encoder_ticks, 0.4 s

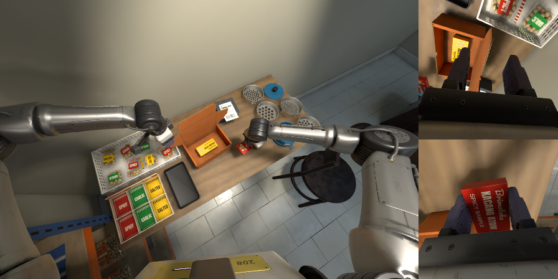R joints 68 46 -102 108 57 -76 -49, 452 -237 121, 9 -15 -98, -87 -50 0, 53. L joints 96 37 -116 115 -96 67 -156, 451 154 246, 0 0 -100, 80 60 0, 50. Torso joints 472. Base. Head -5 69. Camera 216 -5 795, 36 -3 -93, -8 -100 0
2818,2566,892,3277,2697,1180,1491,53,3138,2474,723,3352,961,2811,271,50,472,0,0,2048,1995,2828

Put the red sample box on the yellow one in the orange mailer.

2821,2405,917,3213,2724,1118,1578,51,3138,2474,723,3352,961,2810,271,50,472,0,0,2048,1995,2828
